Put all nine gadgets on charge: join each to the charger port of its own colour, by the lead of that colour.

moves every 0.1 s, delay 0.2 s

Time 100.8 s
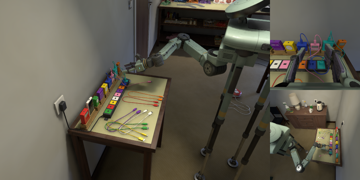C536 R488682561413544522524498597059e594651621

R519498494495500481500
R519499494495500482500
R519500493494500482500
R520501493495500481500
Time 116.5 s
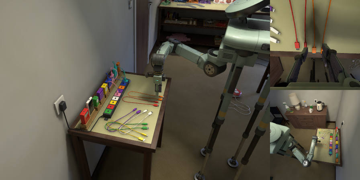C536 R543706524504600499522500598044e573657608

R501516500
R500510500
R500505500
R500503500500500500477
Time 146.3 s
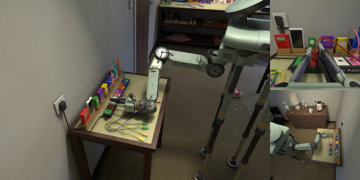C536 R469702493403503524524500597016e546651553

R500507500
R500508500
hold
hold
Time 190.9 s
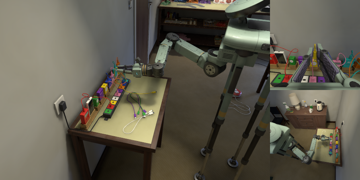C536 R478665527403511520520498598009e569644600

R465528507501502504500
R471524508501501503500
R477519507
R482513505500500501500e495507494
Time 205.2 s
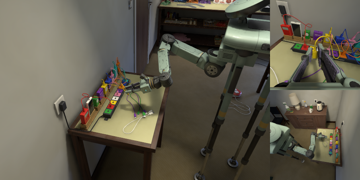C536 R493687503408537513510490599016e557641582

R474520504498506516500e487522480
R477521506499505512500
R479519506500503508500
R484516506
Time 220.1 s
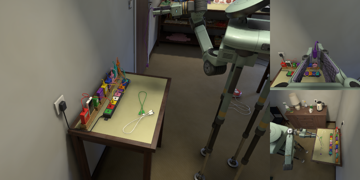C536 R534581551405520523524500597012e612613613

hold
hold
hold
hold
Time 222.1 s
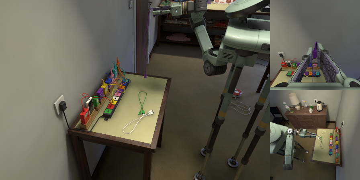C536 R534581551405520523524500597012e612613613

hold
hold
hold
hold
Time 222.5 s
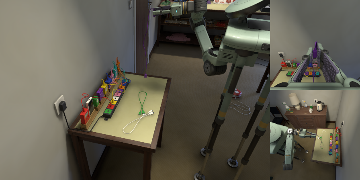C536 R534581551405520523524500597012e612613613

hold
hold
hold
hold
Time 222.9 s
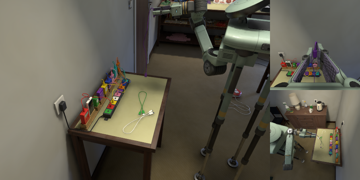C536 R534581551405520523524500597012e612613613

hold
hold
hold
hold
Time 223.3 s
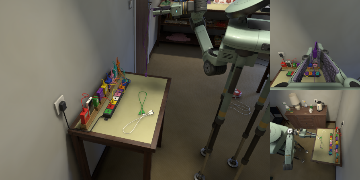C536 R534581551405520523524500597012e612613613

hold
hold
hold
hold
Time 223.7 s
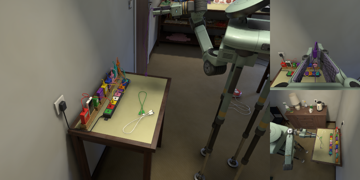C536 R534581551405520523524500597012e612613613

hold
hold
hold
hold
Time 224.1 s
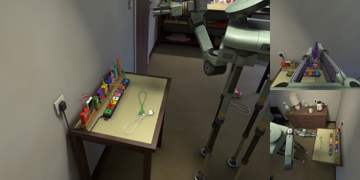C536 R534581551405520523524500597012e612613613

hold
R503500495500497499500
R507501490500494497500
R508502488500493496500
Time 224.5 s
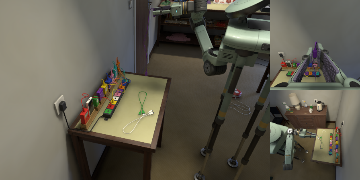C536 R534581551405520523524500597012e612613613

R508503488500493496500e499501500
R508506488500494496500
R508508488500494496500
R508511488499493496500
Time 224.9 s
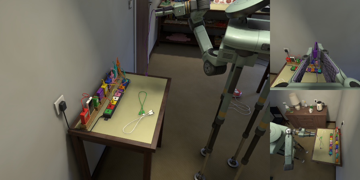C536 R537582546404525514514499599012e611614613

R508516488499493496500
R508521488500493496500
R508525488500494496500
R508532488500494496500
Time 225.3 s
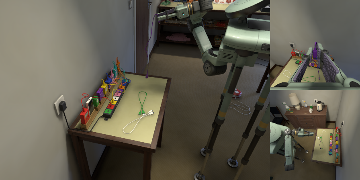C536 R541587541405531505504499600012e609617614

R508538488499493496500
R508546488499493496500
R505550489500494496500e496524511
R490542489500497498500
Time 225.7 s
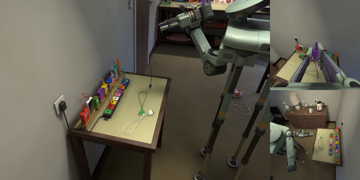C536 R545601536407535495495499600012e606624617

R474532489500501501500
R464530488501503502500
R461531487501504504500
R461530487500504505500
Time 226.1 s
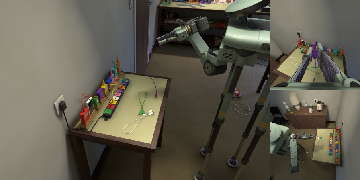C536 R541619531408537491490500600012e602631619

R461530487500504505500
R459530487500505505500e467505484
R459529487501505506500e460513481
R458528487501505506500e462512479
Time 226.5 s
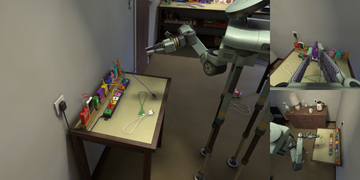C536 R523633525405532497496499600012e594630614

R458526487500505506500
R458525487500506506500
R456525486501506506500
R456524486501505505500
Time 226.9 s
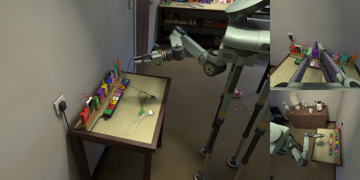C536 R506645518403524504504498600012e578635605

R456524488500505505500
R456524491500505506500
R455527493501505506500
R457528497501505505500
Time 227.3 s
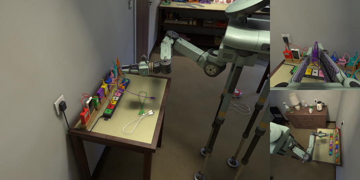C536 R487657512402516512512498599012e564639592

R457529501500505505500
R460529505500504505500
R463528509501503504500
R469524509501502503500
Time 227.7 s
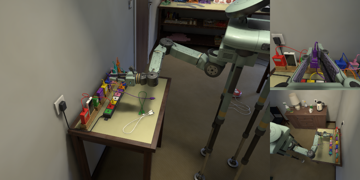C536 R468669509402508520520499598012e555649582

R474520508500502502500e495512492
R481514506e496508493
R487509505e498504496
R492505504e499502498
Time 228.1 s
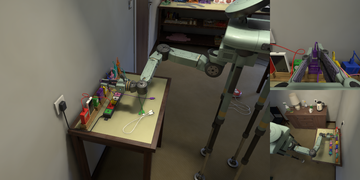C536 R454681512403504523523499597012e552657577

R495503502
R497502502
hold
hold
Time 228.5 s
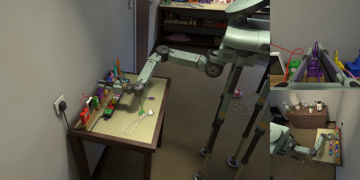C536 R450684513403503524524500597012e551658575

R500500500
hold
hold
R499503500
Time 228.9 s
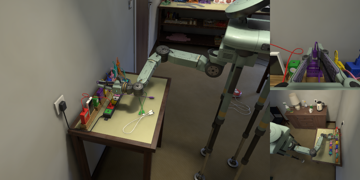C536 R450684514403503524524500597012e551659575

R499506500
R499507500
R500506500
R500505500
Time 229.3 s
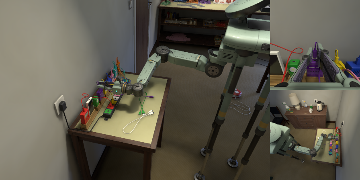C536 R449685513403503524524500597012e551659575

R500506500
R500509500
R500511500
hold
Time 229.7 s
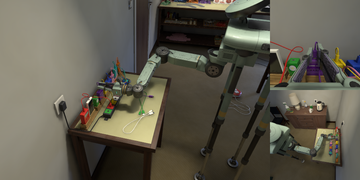C536 R449687513403502524524500597012e551661575

hold
hold
R499508500
R499510500
R499512500
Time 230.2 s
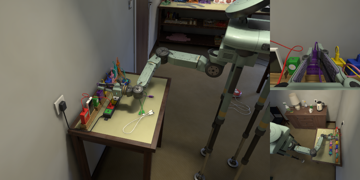C536 R450688514403502524524500597012e551662575

R499514500
hold
R499514500
hold
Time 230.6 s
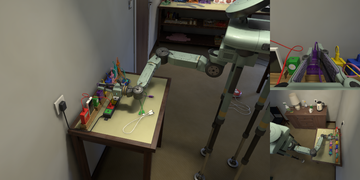C536 R450688514403500524524500597012e551662574

hold
R499509500
R499505500
R500500500
R500496500
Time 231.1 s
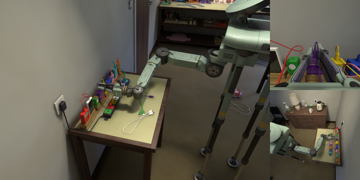C536 R450688513403501524524499597012e551662574

hold
R500496500
hold
hold
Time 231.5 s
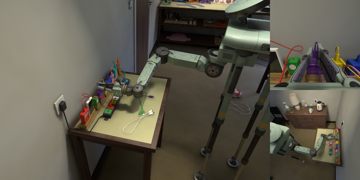C536 R449688513403504524524499597012e551661575

R500502500
R500504500500500500510
R500504500
hold
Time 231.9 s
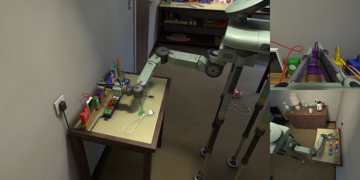C536 R449688513403504524524500597012e551661575

hold
R502500500
R512497498
R523494495500500499538
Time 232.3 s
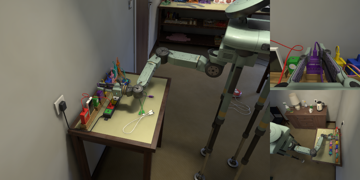C536 R450688513403503524524499597022e551661575

R531489491500499497500e504486507
R534485490500498493500
R532484491499498488500
R527485493499497484500
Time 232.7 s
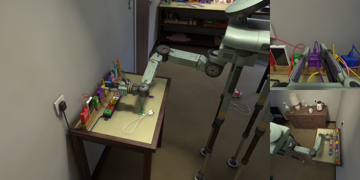C536 R460685511403507522522499597034e552658577

R525486494499497482500
R524488495500497482500
R524491497500496482500
R525493500499496482500
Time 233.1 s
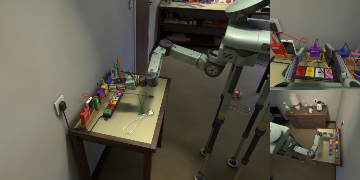C536 R473679508406530518517495598060e555650582

R525496504499496482500
R524499507499496482500
R522502509499496482500
R522503510499497482500
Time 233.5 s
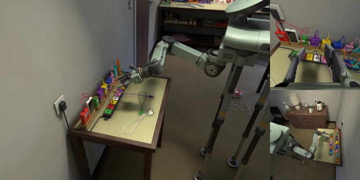C536 R484676509417554512509491599060e559645587

R521504511499497482500
R521505511499496482500
R522505512500496481500
R522504512500496481500e506498507
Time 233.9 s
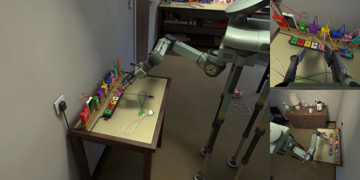C536 R493677514434575508501491600060e563644593

R522503511499497482500
R522504511499497483500
R522504512500496482500
R524505512500496481500e503501504
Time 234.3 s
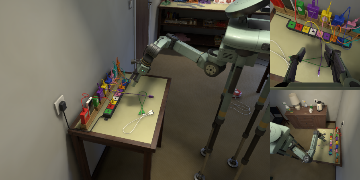C536 R503679519456590504493492599060e566644596

R524505512499497482500e506495505
R525506513499497482500e509492507
R524508512500497483500e506496505
R522511511500497484500e506494504
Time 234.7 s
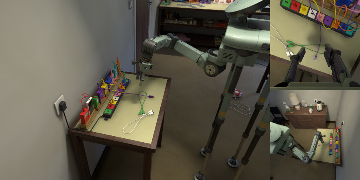C536 R514681525482598501486496599060e568644599

R517515508500497489500e507494505
R514517505500498493500e505499505
R509515503
R505512502
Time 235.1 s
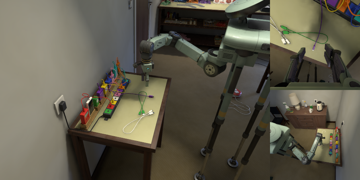C536 R523687529502600501480499598060e571641601

R502506500
hold
R500500500500500499500
hold
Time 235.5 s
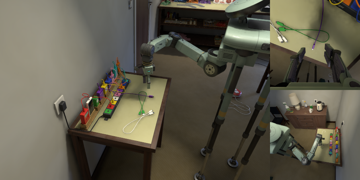C536 R525691529504600501480500598060e572643603

hold
R502509500500505500461
R505520501500511500500
R506526502500515500500e505507507
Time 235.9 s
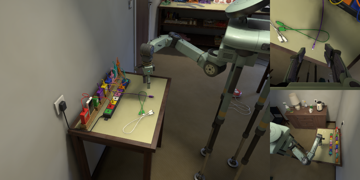C536 R525691530504600501481500598060e572643603

R507528501500518500500e506505507
R507527501500518500500
R506527501500517500500
R504526501500514500500
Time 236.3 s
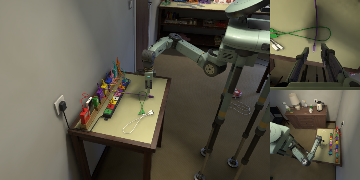C536 R528703530505600500505500600033e573646605

R502523500500510501500
R502518500
R501513501500501500500e501504502
R500507500e499501499
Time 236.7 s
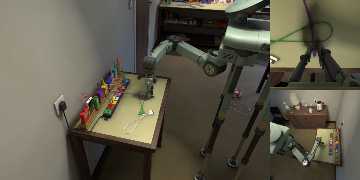C536 R529714530504600499524500597021e574651607

hold
R500503500499500500479
hold
hold
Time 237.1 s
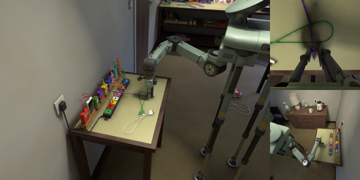C536 R530716530504600500524499597021e574652607

hold
R499502498
hold
hold
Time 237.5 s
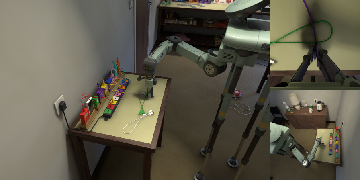C536 R530716531504600499524500597008e575652608

hold
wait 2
R501489498
R503478496
R514478489e500486497
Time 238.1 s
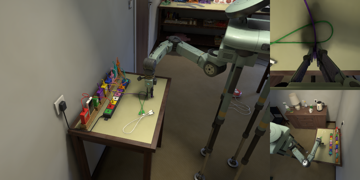C536 R530716531504600499524500597008e574652608

R523487481e497487494
R520504483
R512518491500499499500
R505519497
